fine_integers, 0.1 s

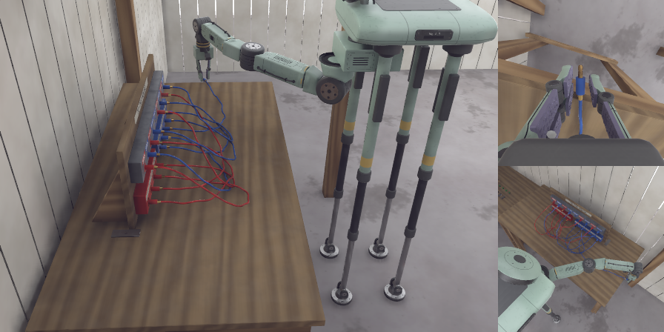R 725 -518 19, 1 -5 -100, -96 -29 0, 22. Base. Camera 640 1630 938, -5 -83 -56, -100 5 1
72522,-51785,1898,24929,-18591,564,2246,0,0,0

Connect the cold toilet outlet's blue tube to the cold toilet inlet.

72492,-51924,898,24912,-18598,566,2246,5,3,0
